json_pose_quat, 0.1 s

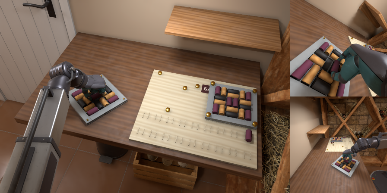R 769 -83 903, 0 1 -100, 64 -77 0, 20, tips 15 17 122, 15 71 123, 7 32 70, -8 29 64, -17 31 56. Base. Camera 42 -300 1725, 66 1 -75, 1 -100 0
{"arm": {"position": [0.769, -0.083, 0.903], "rotation": [0.003, -0.941, -0.339, -0.003], "gripper": 0.020, "thumb": [0.015, 0.017, 0.122], "index": [0.015, 0.071, 0.123], "middle": [0.007, 0.032, 0.070], "ring": [-0.008, 0.029, 0.064], "little": [-0.017, 0.031, 0.056]}, "base": [0.000, 0.000, 0.000]}

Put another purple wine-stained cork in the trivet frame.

{"arm": {"position": [0.769, -0.084, 0.902], "gripper": 0.005, "thumb": [0.015, 0.024, 0.121], "index": [0.015, 0.065, 0.123], "ring": [-0.008, 0.029, 0.063], "little": [-0.016, 0.031, 0.058]}}
